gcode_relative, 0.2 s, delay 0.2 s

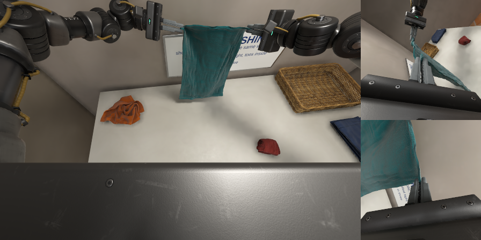R 644 -261 518, 83 43 -37, 41 -1 91, 3. L 651 0 517, -12 -98 -15, -44 19 -88, 4. Base. Head 0 63. Camera 114 -2 818, 45 0 -89, 0 -100 0

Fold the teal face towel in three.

T1 G91 G1 X2.5 Y-5.7 Z-1.8 A0.3 B0.7 C0.5 S0.0
T2 G91 G1 X2.0 Y-5.6 Z-1.9 A0.5 B1.3 C0.9 S0.0
